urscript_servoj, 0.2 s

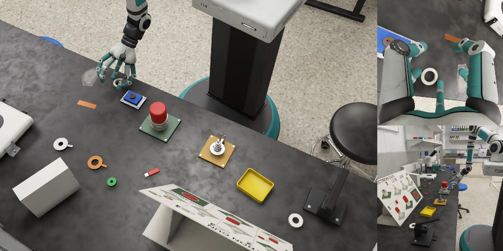R joints 47 52 128 -43 -46 108, 476 -258 50, 72 -4 -70, -27 -94 -22, 92, tips 0 -54 147, 51 -17 147, 32 44 146, -31 44 146, -51 -17 146. Torso joints 728. Base. Camera 1033 536 1153, -43 -33 -84, -60 80 -1
servoj([0.8122, 0.9138, 2.2282, -0.7575, -0.8007, 1.8836])
rq_move(106)
set_thumb([0.000, -0.054, 0.147])
set_index([0.051, -0.017, 0.147])
set_middle([0.032, 0.044, 0.146])
set_ring([-0.031, 0.044, 0.146])
set_little([-0.051, -0.017, 0.146])
set_torso([0.728])
set_base([0.000, 0.000, 0.0000])

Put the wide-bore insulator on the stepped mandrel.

servoj([0.8113, 0.9403, 2.2155, -0.7458, -0.8109, 1.8693])
set_index([0.052, -0.016, 0.147])
set_middle([0.031, 0.044, 0.146])
set_little([-0.052, -0.017, 0.146])
